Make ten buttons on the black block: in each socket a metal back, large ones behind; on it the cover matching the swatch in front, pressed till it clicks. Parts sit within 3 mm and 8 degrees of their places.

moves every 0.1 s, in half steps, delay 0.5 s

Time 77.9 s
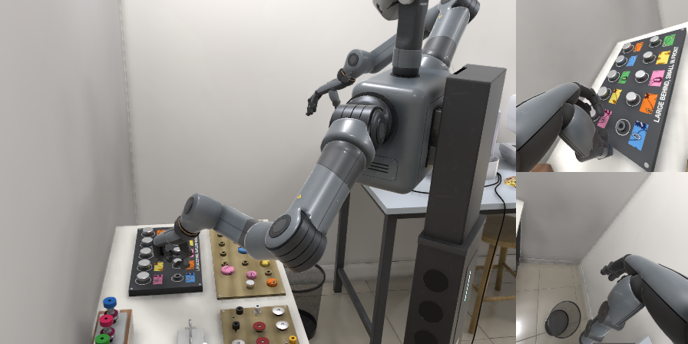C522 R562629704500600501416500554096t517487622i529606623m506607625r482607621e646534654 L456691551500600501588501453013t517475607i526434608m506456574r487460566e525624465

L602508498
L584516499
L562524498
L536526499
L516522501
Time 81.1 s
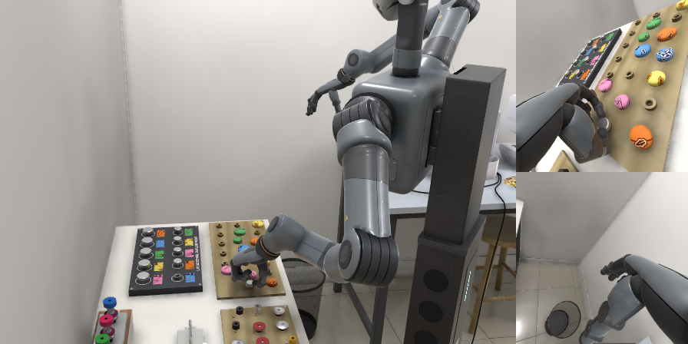C522 R562629704500600501416500554096t517487622i529606623m506607625r482607621e646534654 L500703550500600501588500453008t517471607i525438609m506456572r487459563e554628459

L394482510i499511495m500500497r500499498e421498515
L386494512
L387498512m500499498r500499499
L392498510
L402502508
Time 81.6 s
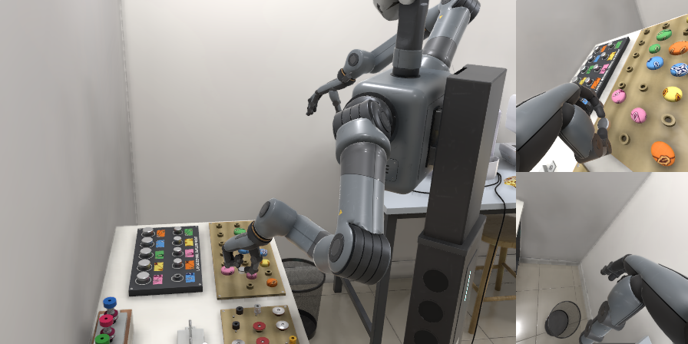C522 R562629704500600501416500554096t517487622i529606623m506607625r482607621e646534654 L489692551500600501588500453008t517471608i525438609m506456567r487459558e546625458

L418508507
L442512506
L468516503
L486514499
hold
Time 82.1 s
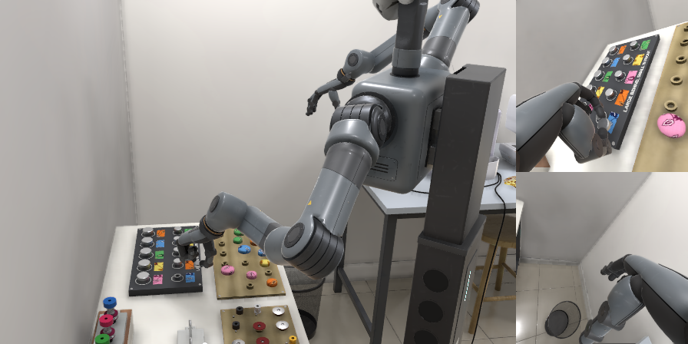C522 R562629704500600501416500553096t517487622i529606623m506607625r482607621e646534654 L460692554501600501588500453008t517471608i525438609m506455564r486457557e527626466

hold
hold
hold
L500510502
L500520502
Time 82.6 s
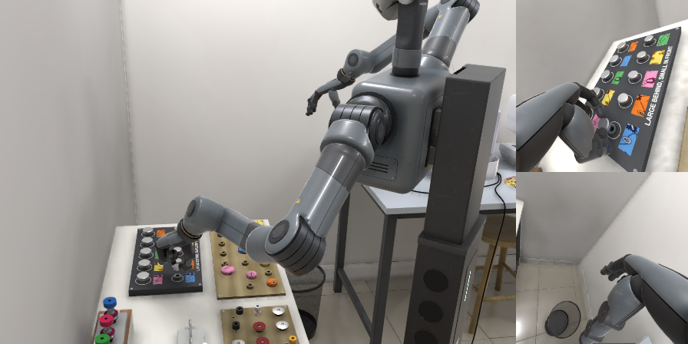C522 R562629704500600501416500554096t517487622i529606623m506607625r482607621e646534654 L451695555501600501588500453008t517471608i525438609m506455564r486457557e522628470

L500522500
L500518500
L500518500
L500516500
hold
hold
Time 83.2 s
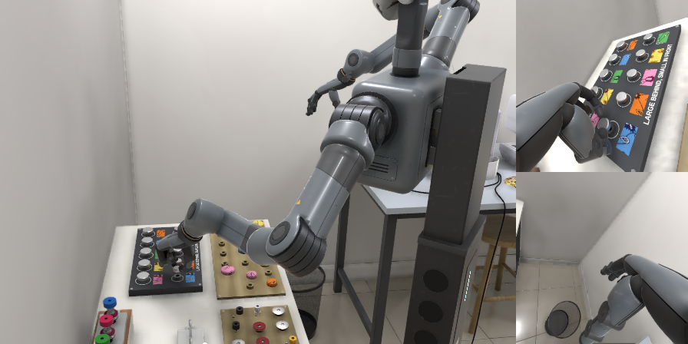C522 R562629704500600501416500554096t517487622i529606623m506607625r482607621e646534654 L451697555500600501588500453008t517471608i525438609m506455564r486457557e523629471

hold
Lt502491496i499509495
L500502500t501497499i500503499
Lt500501500i500499500
Li500498500
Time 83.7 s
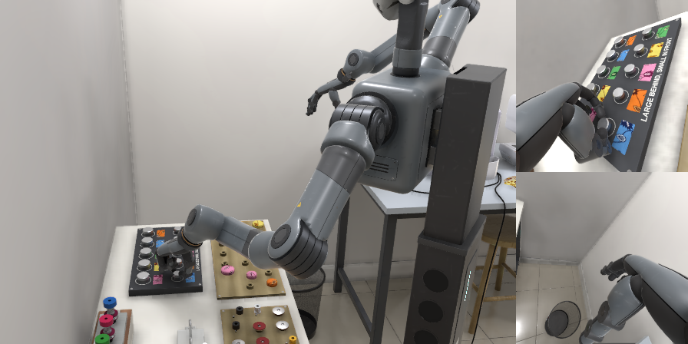C522 R562629704500600501416500553096t517487622i529606623m506607625r482607621e646534654 L451701555500600501588500453008t517471608i525438609m506455564r486457557e523631472

Lt500502500i500497500
Lt500503500i500497500
Li500497500m500500502r500501501
L500496500i500497500m500501505r500501505
L500488500t501506500i501492500m500500506r500502506
L502478502t501508500i501491500m500500506r500502506e492486492
L512466510m500500505r500501505
L525458525m500501504
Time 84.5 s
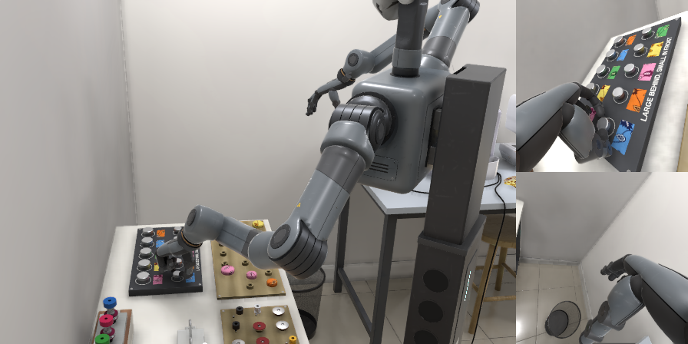C522 R562629704500600501416500554096t517487622i529606623m506607625r482607621e646534654 L451701555500600501588500453012t517473607i526436609m506455564r486457557e523631472

L544466548
L562480564
L571492575m500500501r500500501
L571498577e507540540
L571500575e504540544
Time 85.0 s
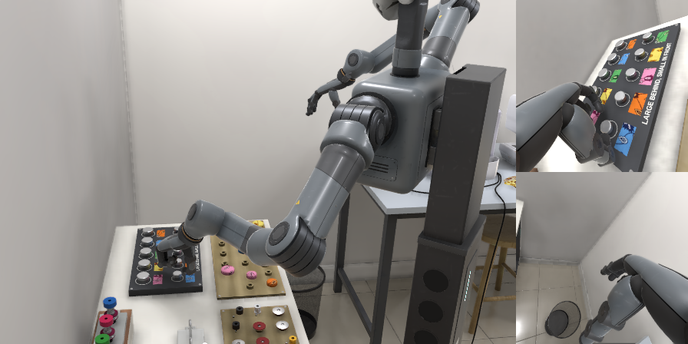C522 R562629704500600501416500554096t517487622i529606623m506607625r482607621e646534654 L452696556500600501588500453024t517482607i526426609m506456572r487460564e522629471

L571500575e506540548
L571500575
L571500577
L571502575
L571502575
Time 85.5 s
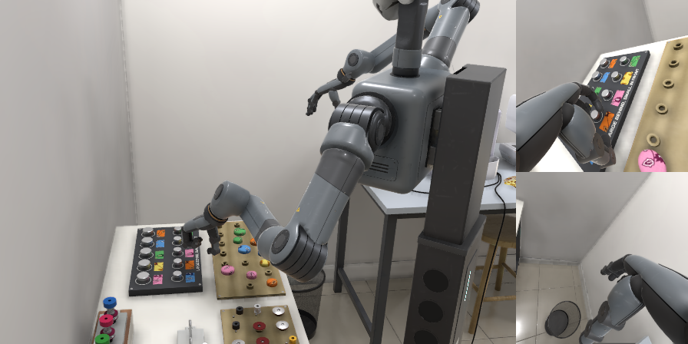C522 R562629704500600501416500554096t517487622i529606623m506607625r482607621e646534654 L468691573500600501588500453025t517483607i527425609m506456575r487460567e524636477

L567504572e510526562
L564508566e510522560
L550518552e512518548
L537526537e513512534
L521526521e507506518
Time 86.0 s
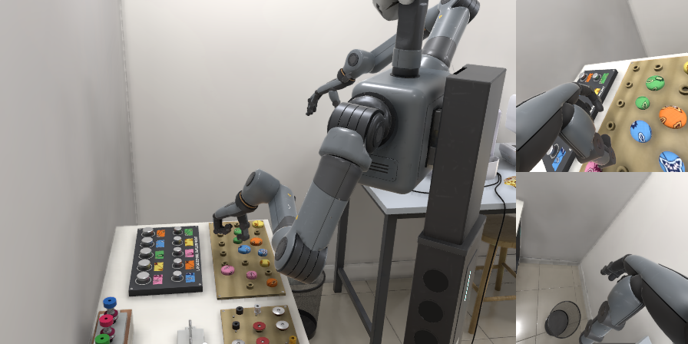C522 R562629704500600501416500554096t517487622i529606623m506607625r482607621e646534654 L487691593500600501588500453025t517483607i527425609m506456575r487460567e527647492

L510520508
L502512500
hold
hold
hold
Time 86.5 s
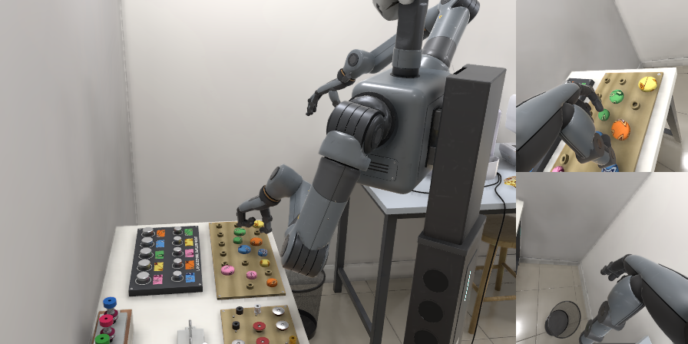C522 R562629704500600501416500554096t517487622i529606623m506607625r482607621e646534654 L502695609500600500588500453025t517483607i527425609m506456575r487460567e530653506

L498514500
L498528502
L500532502
L500530500
L500522498t500496500i500504499m500500499r500500499
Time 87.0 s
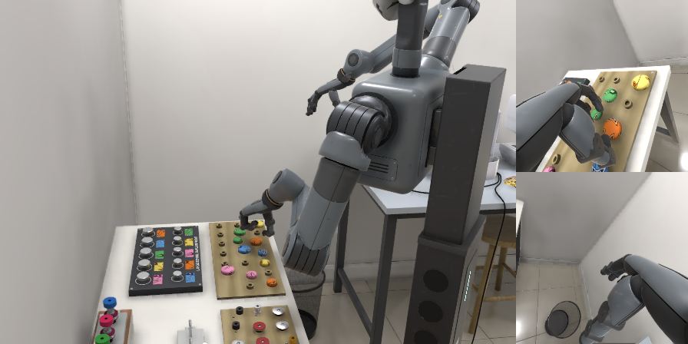C522 R562629704500600501416500554096t517487622i529606623m506607625r482607621e646534654 L504698610500600501588500453025t517483607i527425609m506456575r487460567e531653507

L500514500t500498500i500502500m500499500r500499500
L500506500t500495500i500505499m500500499r500500499
Lt500501500i500499500m500500501r500500501
hold
Lt500499500i500502500
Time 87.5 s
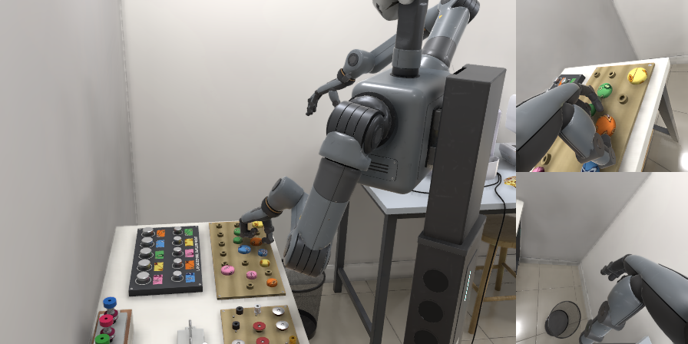C522 R562629704500600501416500554096t517487622i529606623m506607625r482607621e646534654 L503705610500600500588500453025t517483607i527425609m506456575r487460567e532654507

Lt500496500i500505500
hold
Lt500499500i500500501
L500498500t500497499i500503499m500500499r500500498
L500488500m500500498
L498476500t500496499i499504498m500500497r500500497
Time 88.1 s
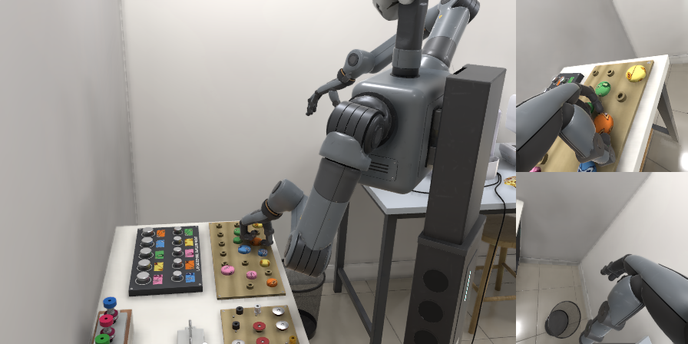C522 R562629704500600501416500554096t517487622i529606623m506607625r482607621e646534654 L503706610500600501588500453021t518480608i526429609m506456575r487460567e532654507

L488454500t501496499i500505498
L474438501t501495499m500500498e478492503
L442442504t501494499i499506498r500500499e462488509
L410462507i499507498m500500498e455484514
L390480506t501493498r500499499e453482516
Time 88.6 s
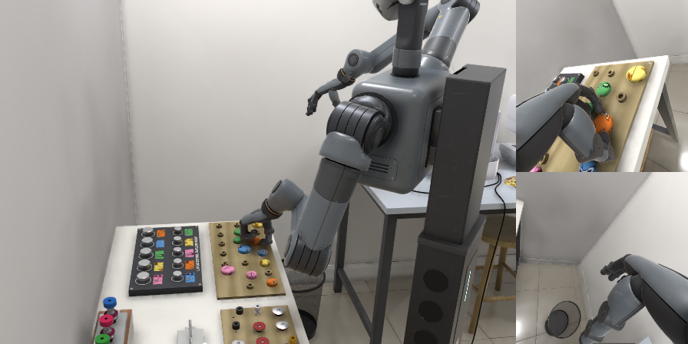C522 R562629704500600501416500554096t517487622i529606623m506607625r482607621e646534654 L503705610500600501588500453018t517478607i526430609m506456574r487460566e532654507

L386494508t501492497i499508497r500499499e453480518
L388498508t501491497i499509496m500500499r500500499e453478520
L388498506e453476522
L388498506t502490497i499510496m500500499r500500499e455474526
L388500506e457472530
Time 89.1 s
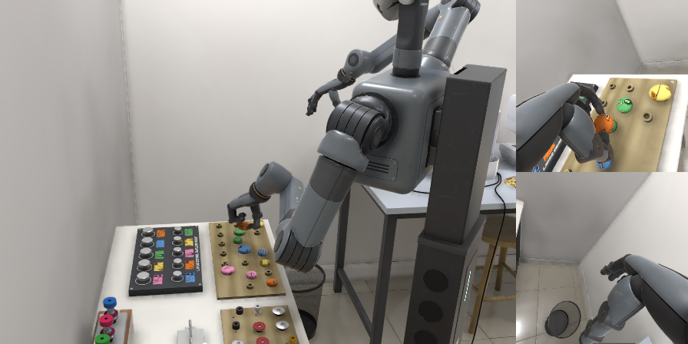C522 R562629704500600501416500554096t517487622i529606623m506607625r482607621e646534654 L488692611500600500588500453018t517478608i526431609m506456571r487460563e523650510

L388500506t502488496i499511495m500500499r500499499
L388500506
L390500508t503487496i499512495m500500499r500500499
L396500508
L410504505t503486495i499514494m500500499r500500499
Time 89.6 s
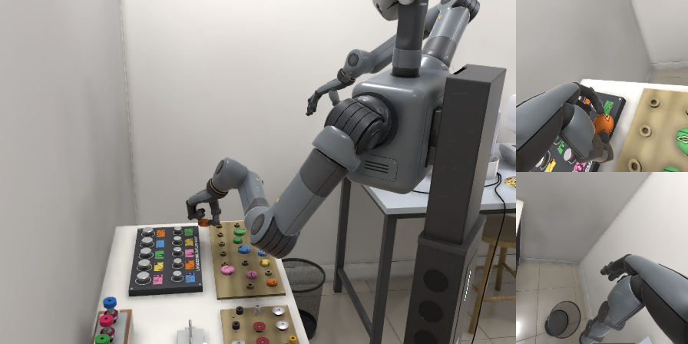C522 R562629704500600501416500554096t517487622i529606623m506607625r482607621e646534654 L461691613501600500588499453018t516478608i526431609m506456569r487459562e512645515

L430510503
L456514502t503484494i499515493m500500499r500500499
L478516501
hold
L498504500t503483494i499516492m500500499
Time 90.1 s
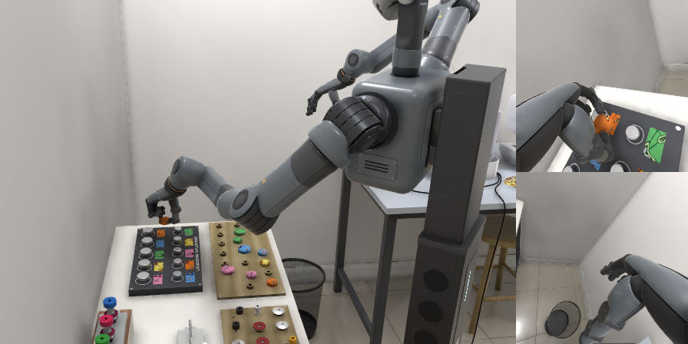C522 R562629704500600501416500554096t517487622i529606623m506607625r482607621e646534654 L431691615501600500588499453018t517478608i526431609m506456568r487459561e502636527

hold
Lt504481493i499517491r500499499
L502502498i499518491
L502510498t504480493
L500520500t504480492i499519490
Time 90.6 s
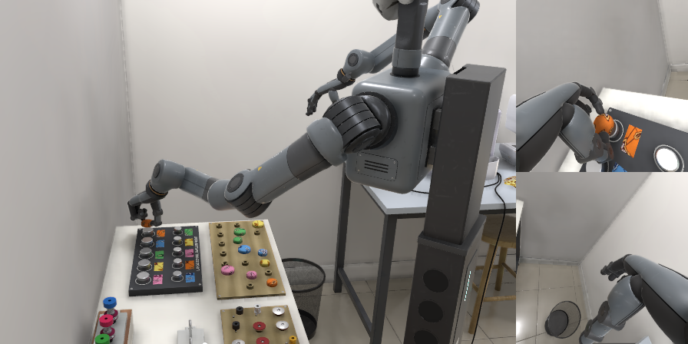C522 R562629704500600501416500554096t517487622i529606623m506607625r482607621e646534654 L420694616500600501588500453018t517478608i526431609m506456567r487459560e499631536

L500522500t504479492
L500520502t504478491i498520489
L500518500
L500516500
L500520498t504477490i498521488
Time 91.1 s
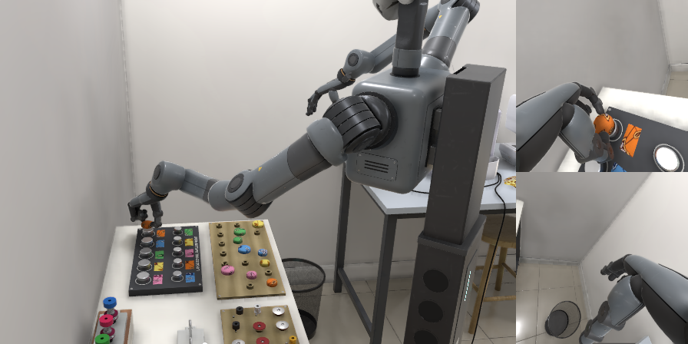C522 R562629704500600501416500554096t517487622i529606623m506607625r482607621e646534654 L420696615500600500588500453017t517477608i526431609m506456566r487458559e499632536

L500530498
L500538498t505476491i498523488
L500544496t504475491
L500546496
hold
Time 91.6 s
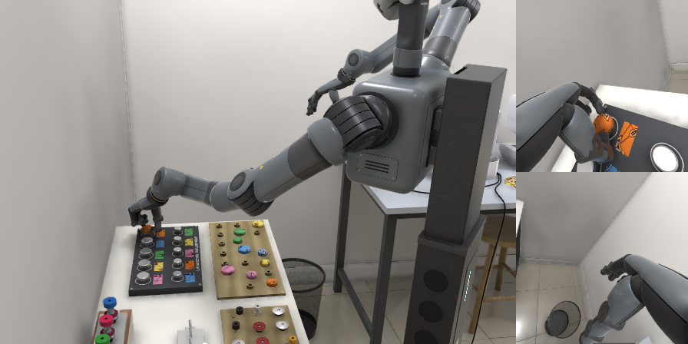C522 R562629704500600501416499553096t517487622i529606623m506607625r482607621e646534654 L420700616500600501588501453018t516477608i526431609m506456566r487458559e500632538

Lt505473490i498524487m500499499r500500499
hold
L500540496t504479493i498519491m500500499
L500522496t501493499i499507498m500501500
L500504496t500501500i500500501m500501501r500500501
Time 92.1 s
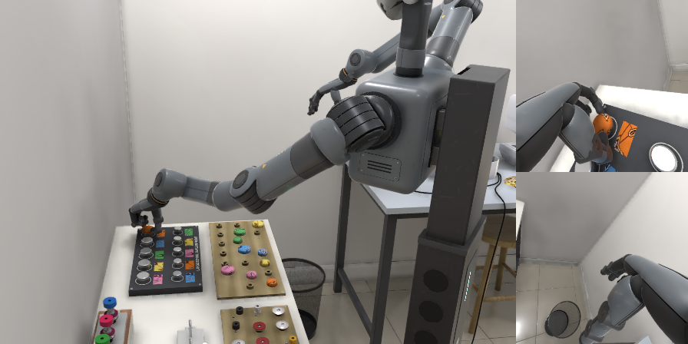C522 R563629703499600501415499553096t517487622i529606623m506607625r482607621e646534654 L420700616499600502588502453018t515478607i526431608m506456566r487458559e501631540

L500502496t500502500i500499500
L500502498t500503500i500498500
R500498498 L500498496
Lt500502500i500498500
L498490498t501500500i500498500m500500503r500501502
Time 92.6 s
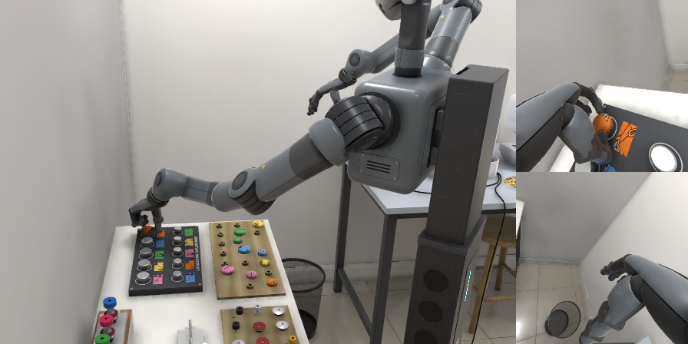C522 R562629704500600501416500554096t517487622i529606623m506607625r482607621e646534654 L420700616500600501588501453018t515478607i526431608m506456566r487458558e500632539

L502478500t503498501i500500501m500500509r500502508
L520464499i500503500m500500507r500502507e495504464
L544458498t502492499i499509497m500500502r500500503
L574468495t501498500i500502500m500500501r500500501
R504500500 L596482495t500501500i500497501r500500501
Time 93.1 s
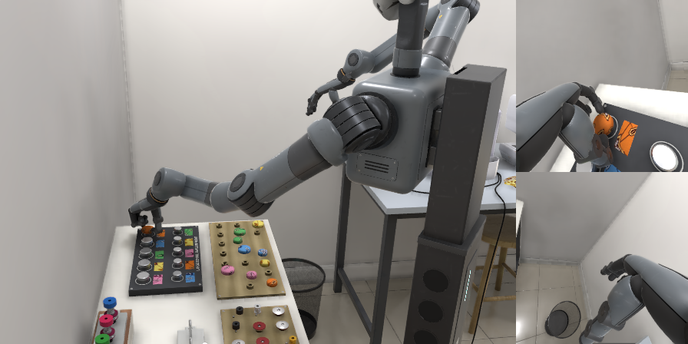C522 R562629704500600501416500554096t517487622i529606623m506607625r482607621e646534654 L420700616500600501588500453023t515481607i526428608m506456567r487458559e500632538

L608496496t500503501m500500502
R500500500 L610500496
L610502494e537530459
L610502494e537526463
L610502492
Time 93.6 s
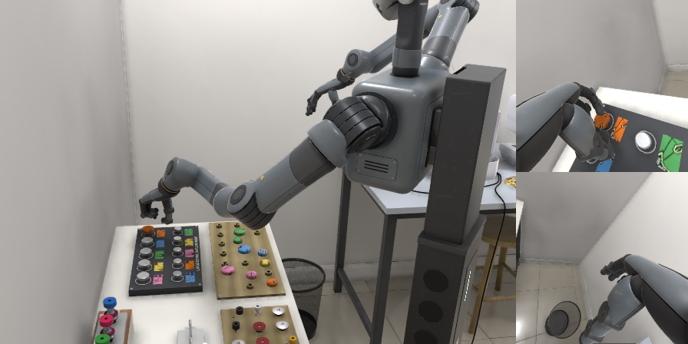C522 R562629704500600501415500553096t517487622i529606623m506607625r482607621e646534654 L432692615500600501588501453015t518476607i526433608m506457574r487460566e501635528

L610502494
L608506496
L600510496
L580518495
L560526496e522510489
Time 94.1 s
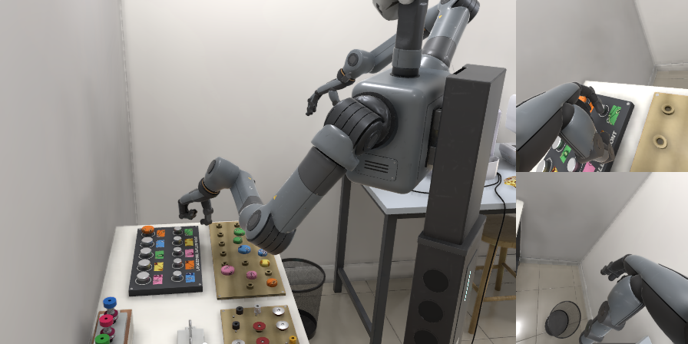C522 R562629704500600501416500554096t517487622i529606623m506607625r482607621e646534654 L464691613500600501588501453019t517479608i526429609m506457575r487460567e514646514

L534528497
R500500500 L514524499
hold
hold
L500500500
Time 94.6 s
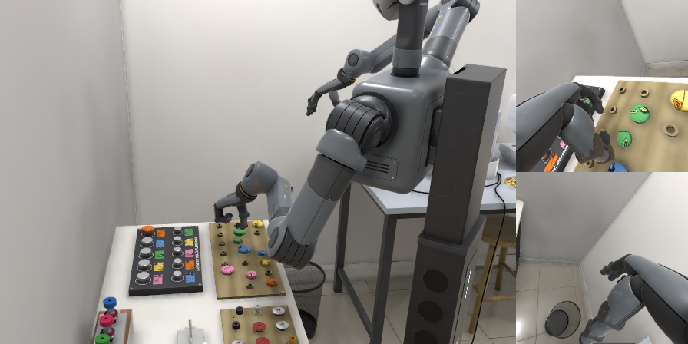C522 R562629704500600501416500554096t517487622i529606623m506607625r482607621e646534654 L488694611500600501588500453019t517479608i526429609m506457575r487460567e524651510

hold
L500504500
L498516500
L498528500
L500534500
L502532500t500498500i500502500
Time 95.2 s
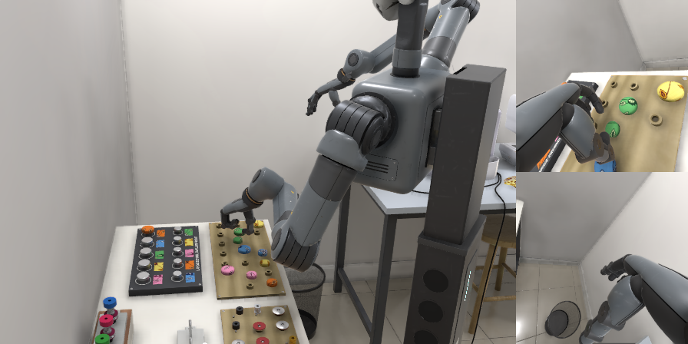C522 R562629704500600501416500554096t517487622i529606623m506607625r482607621e646534654 L489697611500600501588500453019t517479608i526429609m506457575r487460567e525651509

L500522498t500495499i500504499m500500499r500500499
L500514498t500498500i500502500m500499500r500500501
L500506500t500495499i499505499m500500499r500500499
Lt500501500i500499500m500500501r500500501
hold
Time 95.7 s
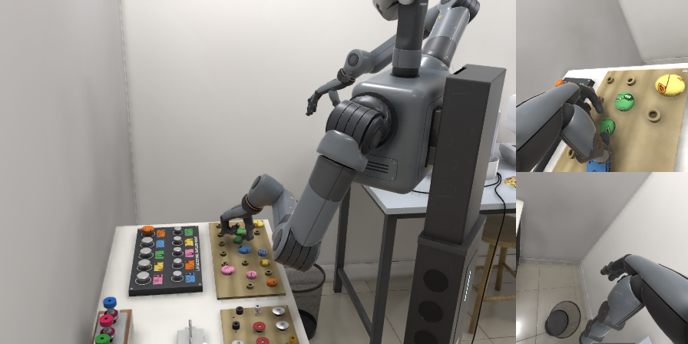C522 R562629704500600501416500554096t517487622i529606623m506607625r482607621e646534654 L489704611500600500588500453019t517478608i526429609m506457575r487460567e526652510

Lt500499500i500503500
Lt501489497i499512496m500500497r500500497
Lt502481493i498519491
Lt503479491i499519489m500500497r500500497
L500498500t503478491i498520489m500500497r500500497
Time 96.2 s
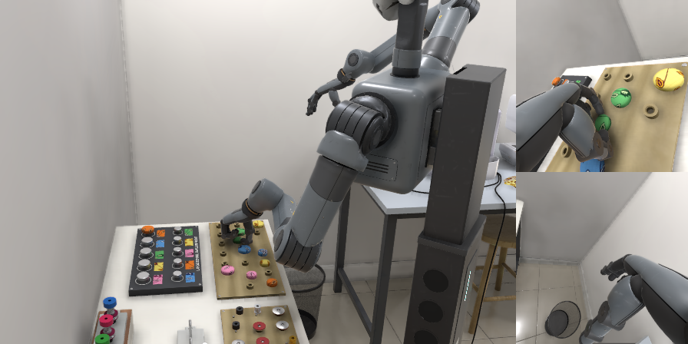C522 R562629704500600501416500554096t517487622i529606623m506607625r482607621e646534654 L489706611500600501588500453015t517476607i526432608m506456575r487460567e527652510

L500488500t503482493i499517492m500500497r500500497
L498474500t503487495i499513494m500500497r500500497
L488452502t503491496i499510496m500500497r500500497
L474436503i499510495m500500497e476488503
L442442508m500500497r500499497e460482513
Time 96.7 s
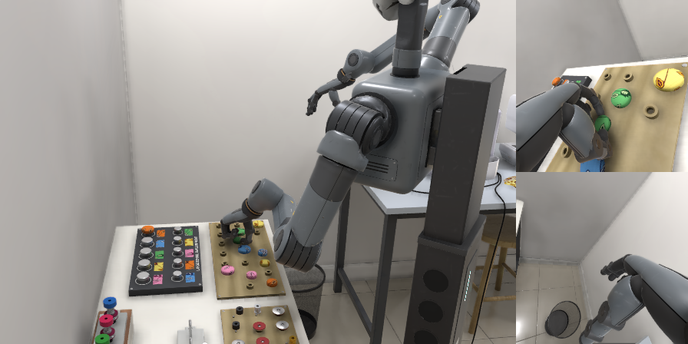C522 R562629704500600501416500554096t517487622i529606623m506607625r482607621e646534654 L489706611500600501588500453011t516473608i526435608m506456571r487460563e527652510

L409460515
L391482518m500500497
L387492518t502489496m500499498r500499499
L389498516t502487495i499513493
L395500514t502485494i499515492m500499499r500499499
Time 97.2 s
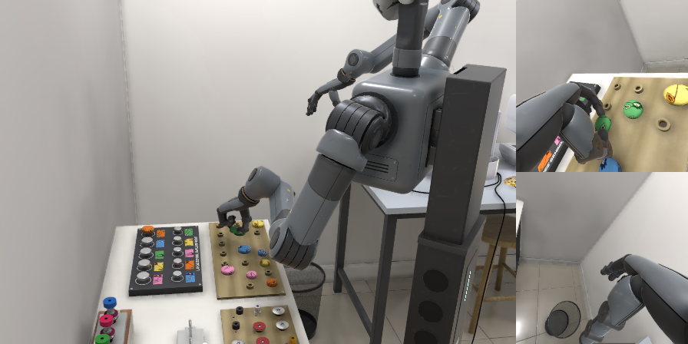C522 R562629704500600501416500554096t517487622i529606623m506607625r482607621e646534654 L485695612500600501588500453011t517473608i526435609m506456567r487460559e524651510

L409506513t503483492i499517490
L428510511t503480491i498519489e471476529
L454516506t504478490i499520487
L476516501
L492510500t504477489i498522487
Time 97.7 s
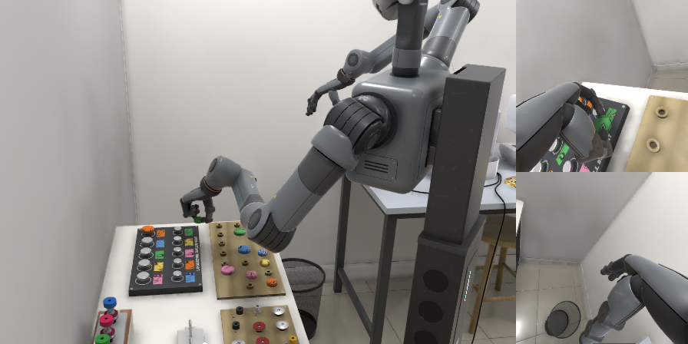C522 R562629704500600501416500554096t517487622i529606623m506607625r482607621e646534654 L456691616501600500588499453012t517473608i526435609m506455564r487458557e512645519

hold
hold
hold
L502510502t506474487i498525483
L502520502t507470484i498528480
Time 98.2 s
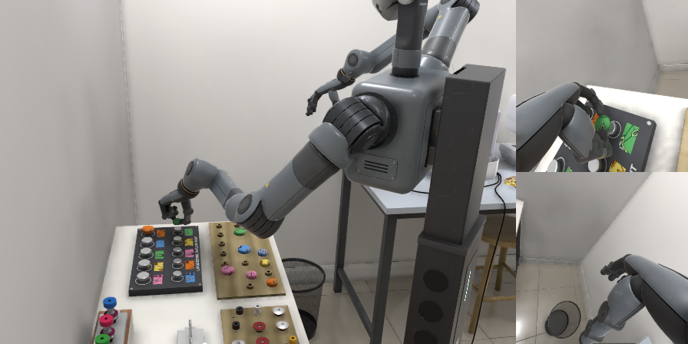C522 R562629704500600501416500554096t517487622i529606623m506607625r482607621e646534654 L442695618501600500588500453012t516473608i526435609m506455563r486458556e506640526

L502522500t507470483i498528479
L500520500t508469482
L500518500i498529478
L500516500
L500520498
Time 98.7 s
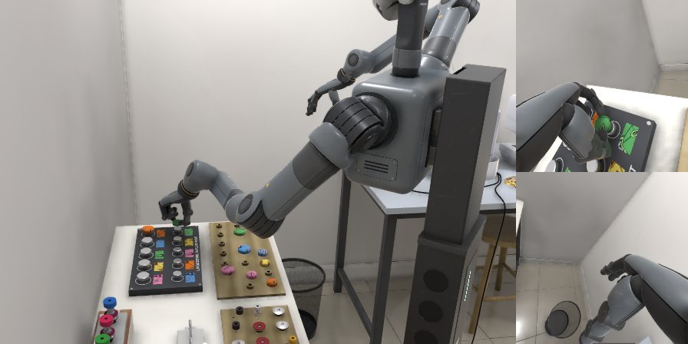C522 R562629704500600501416500554096t517487622i529606623m506607625r482607621e646534654 L443696619500600501588500453012t515473608i526435610m506455563r486458556e506640526

L500528498
L500538498
L500542498t506469482i498529480
L500544498
hold
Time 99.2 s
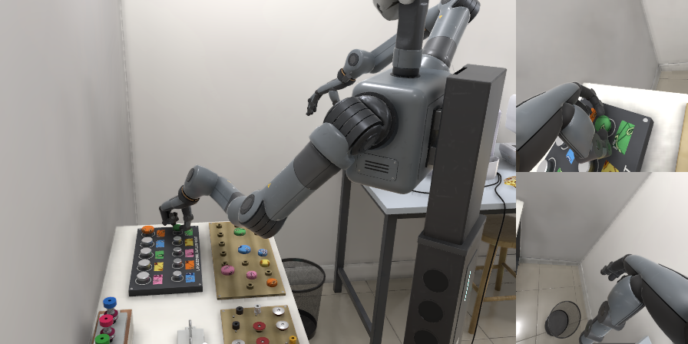C522 R562629704500600501416499553096t517487622i529606623m506607625r482607621e646534654 L443700619500600501588501453011t516473608i526435610m506455563r486458556e507641528

hold
hold
L498522496t504483494i498517492
L498506496t501500500i500501500
L498502496t501501500i500499500
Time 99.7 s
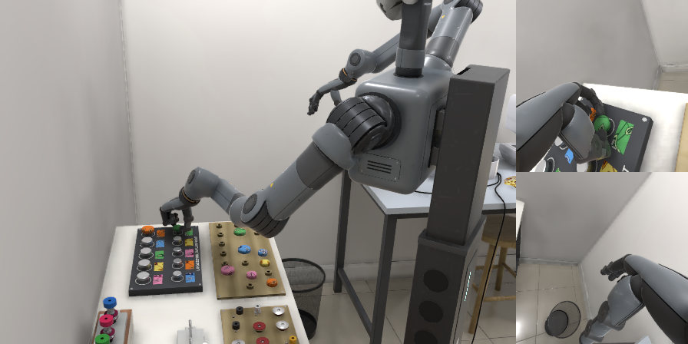C522 R563629703499600501415499553096t517487622i529606623m506607625r482607621e646534654 L443700619499600502588502453012t515473607i526434609m506455563r486458556e507641528

Lt501502500i500498500
R500498498 L500500496t501503500i500497500
Li500497500
hold
Lt501502500i500497500m500501505r500501504
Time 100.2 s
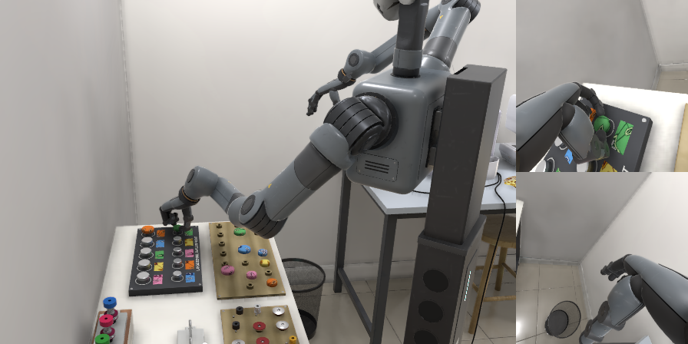C522 R562630704500600501416500554096t517487622i529606623m506607625r482607621e646534654 L443700619500600501588500453012t513473607i526435609m506455563r486458556e507641528

L500490500t502507500i501493500m500502507r500502506
L504478498m500501508r500502507
R502500500 L518464495500502500500t502504500m500500506r500501506
L537458485500504500500i500499500m500499504r500500504e501504462
L565466474500506500500m500500503e514512444
